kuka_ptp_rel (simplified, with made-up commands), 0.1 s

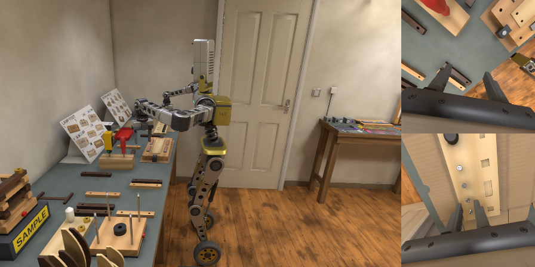R joints 69 92 -89 74 -84 71 -105, 313 -626 65, 0 0 -100, 100 -6 0, 24. L joints 96 62 -89 111 95 -94 -15, 410 271 202, 0 0 -100, -90 -43 0, 66. Torso joints 465. Base. Camera 228 1566 742, -10 -93 -35, -99 9 5

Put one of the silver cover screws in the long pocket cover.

R: PTP_REL {A1 -0.38, A2 -0.25, A3 -0.32, A4 -0.38, A5 0.27, A6 -0.64, A7 -0.21}
